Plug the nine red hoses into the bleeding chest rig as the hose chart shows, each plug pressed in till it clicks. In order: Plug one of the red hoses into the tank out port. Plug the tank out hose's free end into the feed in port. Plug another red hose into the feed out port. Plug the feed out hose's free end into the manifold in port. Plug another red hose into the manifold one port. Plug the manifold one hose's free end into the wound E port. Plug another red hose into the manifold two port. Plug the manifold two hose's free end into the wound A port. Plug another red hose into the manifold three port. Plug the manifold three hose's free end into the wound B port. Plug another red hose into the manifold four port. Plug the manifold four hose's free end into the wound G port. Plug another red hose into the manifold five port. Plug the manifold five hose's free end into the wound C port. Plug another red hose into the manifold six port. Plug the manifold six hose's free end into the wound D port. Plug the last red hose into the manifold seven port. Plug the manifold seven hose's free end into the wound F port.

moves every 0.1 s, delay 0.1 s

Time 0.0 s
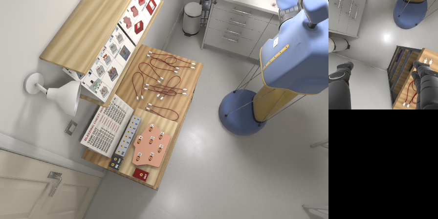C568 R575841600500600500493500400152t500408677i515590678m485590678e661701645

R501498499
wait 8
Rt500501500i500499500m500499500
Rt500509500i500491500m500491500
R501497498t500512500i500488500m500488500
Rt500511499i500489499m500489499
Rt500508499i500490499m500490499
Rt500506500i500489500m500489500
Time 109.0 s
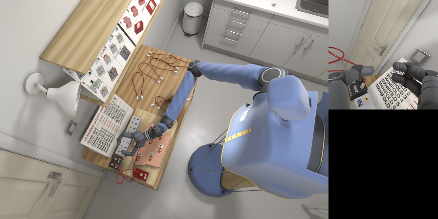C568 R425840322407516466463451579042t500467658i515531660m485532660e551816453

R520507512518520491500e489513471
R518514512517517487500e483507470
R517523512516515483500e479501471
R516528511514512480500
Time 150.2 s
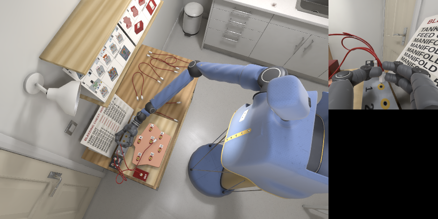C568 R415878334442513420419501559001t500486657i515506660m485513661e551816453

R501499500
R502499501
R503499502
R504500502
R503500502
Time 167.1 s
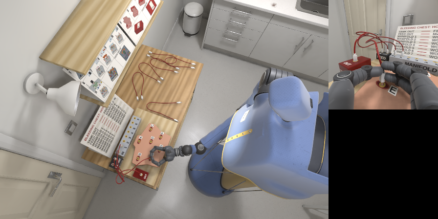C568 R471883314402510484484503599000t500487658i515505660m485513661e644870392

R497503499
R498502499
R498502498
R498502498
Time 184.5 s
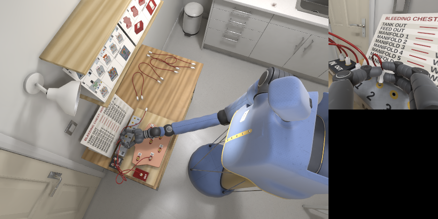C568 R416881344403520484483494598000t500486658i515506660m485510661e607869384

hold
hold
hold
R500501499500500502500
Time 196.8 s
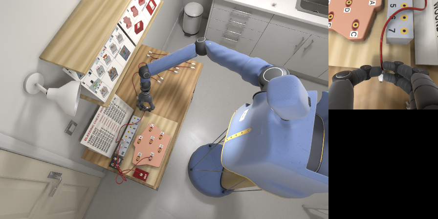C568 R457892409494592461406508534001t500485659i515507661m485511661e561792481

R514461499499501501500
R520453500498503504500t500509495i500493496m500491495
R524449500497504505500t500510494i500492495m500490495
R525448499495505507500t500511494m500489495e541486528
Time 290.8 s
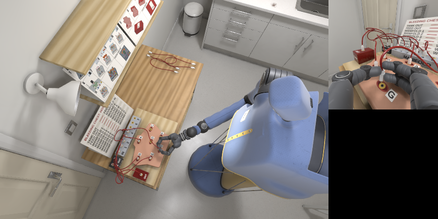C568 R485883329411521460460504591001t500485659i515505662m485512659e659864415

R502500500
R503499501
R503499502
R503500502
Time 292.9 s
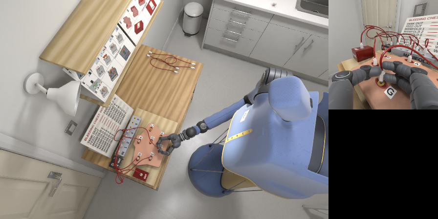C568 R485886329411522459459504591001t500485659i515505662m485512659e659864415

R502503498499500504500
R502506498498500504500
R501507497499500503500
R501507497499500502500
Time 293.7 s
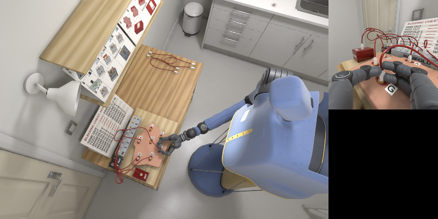C568 R485888329410514459459504591001t500485659i515505662m485512659e660864414

R500507498499500503500
R501507499498500503500
R501508499498500503500
R501509499499500503500
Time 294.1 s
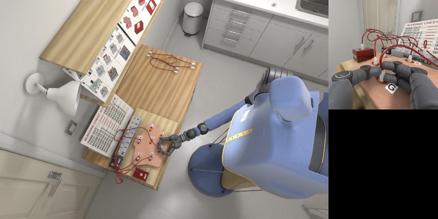C568 R486889329409510459459504591001t500485659i515505662m485512659e660864413

R501510499
R501510499500500501500
hold
hold
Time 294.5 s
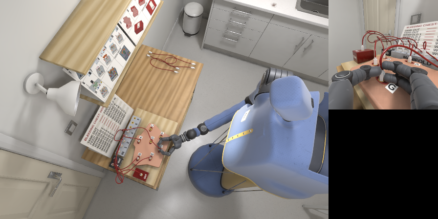C568 R486889329409507459459504591001t500485659i515505662m485512659e660864413

R501500499t500512493i500491493m500490497
R502499499t500504496i500501496m500498499
Rt500494500i500513498m500507500
R501501499t500491500i500517499m500511501
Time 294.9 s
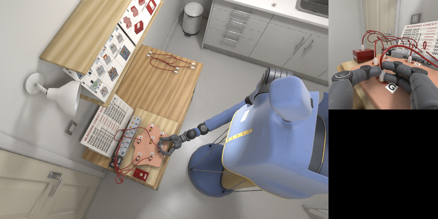C568 R486889329409508459459504591002t500485659i515506662m485513659e661864413

Rt500490500i500516499m500511501
Rt500494500i500508500m500508501
R504498501t500498500m500506501
R507496504
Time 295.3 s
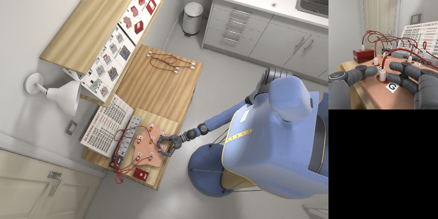C568 R486889329409507459459504591026t500475658i515524660m485523660e661864413

R512492513501502499500t500501500
R516487522503504497500m500499500
R522482529504507492500m500497500
R527478533504510487500e535486511
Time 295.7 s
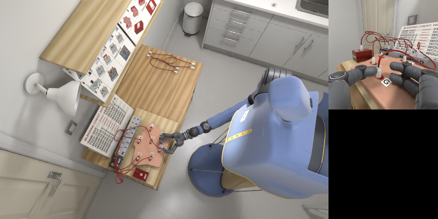C568 R490887334408509461461503592028t500475659i515524660m485526660e667862416

R534473531503511485500
R538474528501512486500
R532480535501513487500
R522486544503514488500
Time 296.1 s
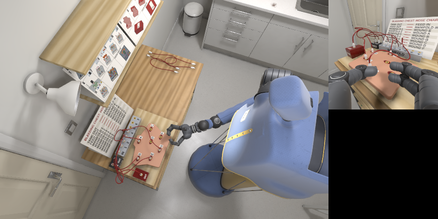C568 R505876350408531477477506597026t500475658i515524660m485523660e684855418

R515491551504514488500
R511495553504514489500e511496496
R509499553504514490500e506498497
R507501555504514490500e502501495
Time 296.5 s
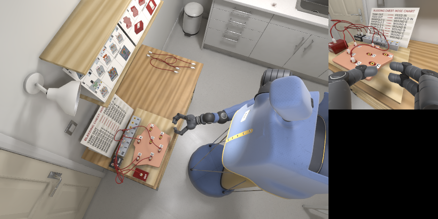C568 R513873372412547496497504600026t500475658i515524660m485523660e692852418

R505502556504513490500
R503503556504513490500
R501506556505512490500
R500508555505511490500e486506503
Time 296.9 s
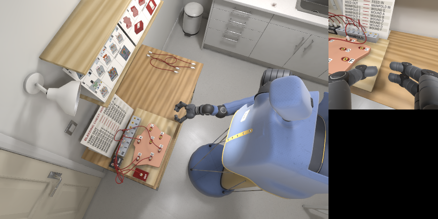C568 R516874398420559514516498599026t500475658i515524660m485523660e692852418

R499508556504511490500e483505508
R498509557504511490500e480505509
R497510556504510490500e478505512
R496511557503510489500e476505515
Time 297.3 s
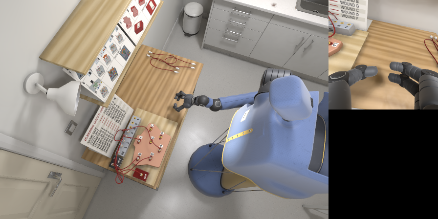C568 R516878423433568529530489595026t500475658i515524660m485523660e685853422

R496512557502509489500e476505512
R496511556502508489500e476507504
R496511556502507488500
R496511556500507488500
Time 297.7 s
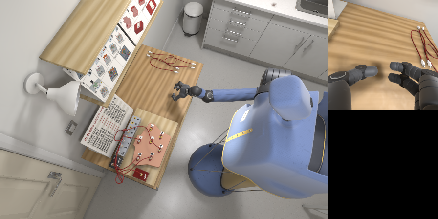C568 R515884448448576539539481590026t500475658i515524660m485523660e675856426

R495511556499507487500
R496511555498506487500
R496509557496505486500
R497509556493505485500
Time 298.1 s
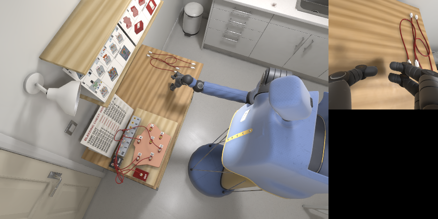C568 R513890473467585541543474587026t500475658i515524660m485523660e658864417

R496505555490504485500
R498503551487503486500
R504504539486503488500
R511506526488504490500
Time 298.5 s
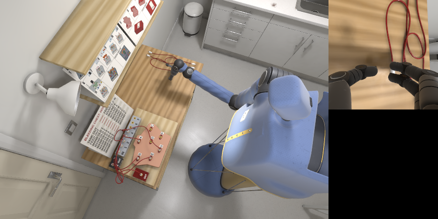C568 R513894497489595528542479588026t500475658i515524660m485523660e627867413

R511507513493503494500
R506505504497502497500
R502502499
hold
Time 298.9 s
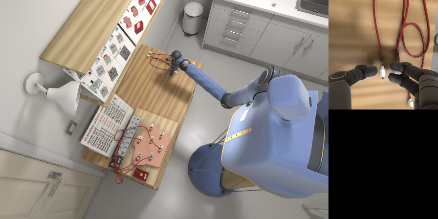C568 R516898504499599515544487589026t500475658i515524660m485523660e616865415

hold
hold
R500499500
R500500500
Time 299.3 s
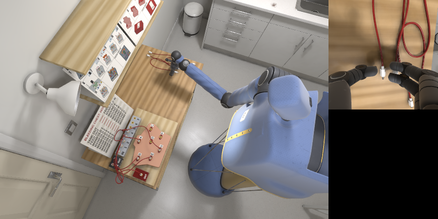C568 R516898504499599515544487589026t500475658i515524660m485523660e617865416

R501501500
R501502500
R501503500501499500500
R501503499
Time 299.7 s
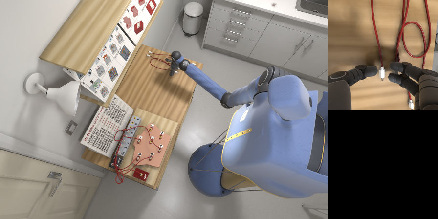C568 R516900505499599515544486589026t500475658i515524660m485523660e617865416

R501503499
R500504499
R500504499
R500503499
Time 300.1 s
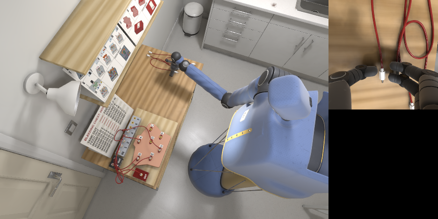C568 R516902505499599516543486589026t500475658i515524660m485523660e617865416

R501503499
R501504498
R501504498
R501497499
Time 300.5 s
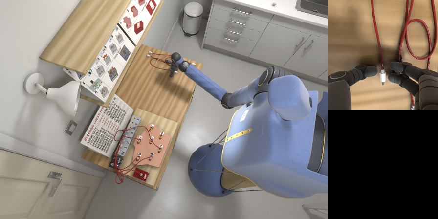C568 R516904505499599516543486589025t500475658i515524660m485522659e618865415

hold
hold
hold
hold
hold
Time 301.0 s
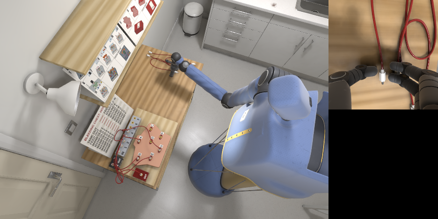C568 R516903505499599516543486589026t500475658i515524660m485523660e618865415

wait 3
R501499498t500504500i500495500m500495500
R502500498
Rt500504500i500495500m500495500
R501499499t500503500i500495500m500495500
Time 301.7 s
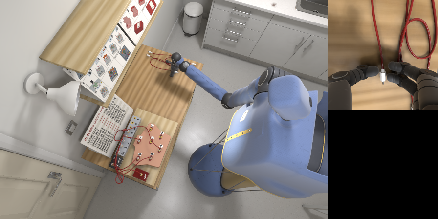C568 R517904505499599516543486589019t500478659i515520660m485520660e618866415

Rt500503500i500495500m500495500
R500500499t500503500i500495500m500495500
Rt500504500i500495500m500495500
Rt500504500i500495500m500495500
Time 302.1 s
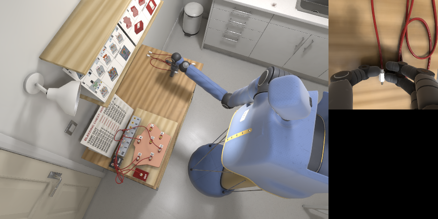C568 R517904505499599516543486589009t500482659i515514660m485514660e618866415

Rt500499500i500495500m500501500
R501500499i500495500
Rt500503498i500499499m500497498
Rt500505498i500500499m500495499
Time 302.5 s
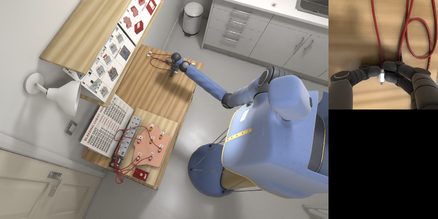C568 R517904505499599516543486589006t500482659i515508660m485514660e618865415

R501496499
R501493499m500496499
R500491499t500504498i500499499m500496498
R500490498t500505498i500498499m500495498
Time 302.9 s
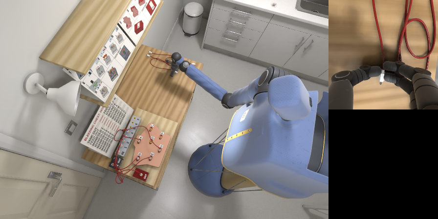C568 R517903505499599516543486589004t500484659i515509659m485512660e618865415

R500490499t500505497
R501490499t500506497i500497499m500494498
R501493499
hold
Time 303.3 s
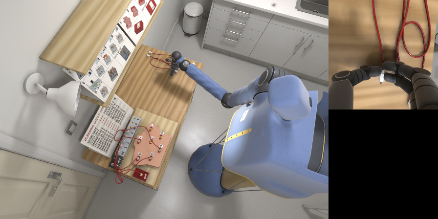C568 R517899505499599516543486589003t500485659i515508659m485512660e618865416

hold
R500496499
R500492499
R500485498
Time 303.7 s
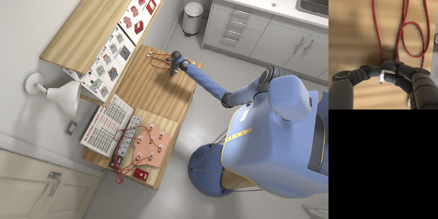C568 R517898505499599516543486589003t500485659i515507659m485512661e617865416

R498479495500500501500
R492473486501500502500
R486468476503499504500
R481466468506497509500t500507496i500497499m500493497
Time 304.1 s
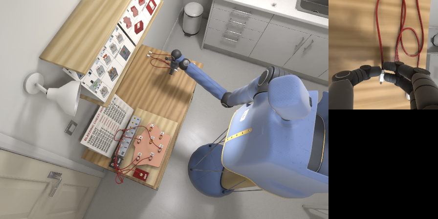C568 R514889501497598517544486589003t500485659i515508659m485512661e617865417

R477468463509496514500t500509495i500496498m500492496
R475473462512496517500i500495498m500491496
R475477463514495519500t500511493i500494497m500490495
R475481464514494520500t500512493i500494497m500489495
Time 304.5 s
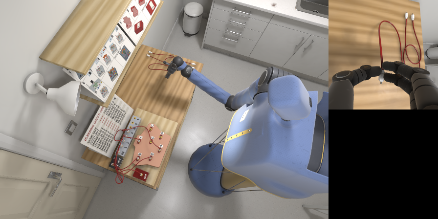C568 R505877488479593529542482589002t500485659i515507659m485512660e624867411

R474481462513494521500t500514491i500493496m500488494
R473481460512493520500e541495514
R472481457511492519500t500514491m500487494e536490528
R471481455509491518500e521493515
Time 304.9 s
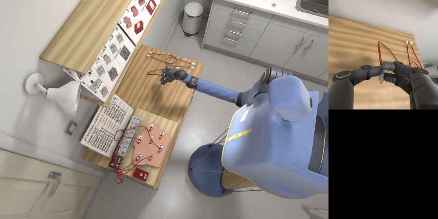C568 R491868470448574544540475588000t500485660i515505658m485512660e643865417

R470480452507490516500e508502492
R471480449505488514500e504506480
R472481448504487513500e504506480
R474484450502486511500e504504486
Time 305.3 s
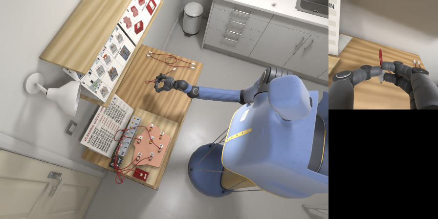C568 R480860452430558542533475591000t500485660i515505658m485511660e647863422

R475488451500484510500e504502495
R475492451498482509500e502499504
R476495450497480508500e499496512
R476499451496479507500e495494518
